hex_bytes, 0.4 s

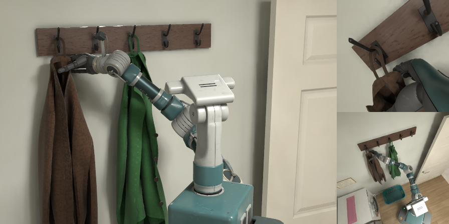R -377 222 1598, -97 24 -7, -11 -15 98, 96, tips 15 -9 124, 21 105 125, 4 107 125, -12 106 122, -27 102 104. Camera 1942, 0 24 97, 100 1 0

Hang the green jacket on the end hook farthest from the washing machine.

7C17F07098008008000008008008008008008007FD7F17FE800800800800800800
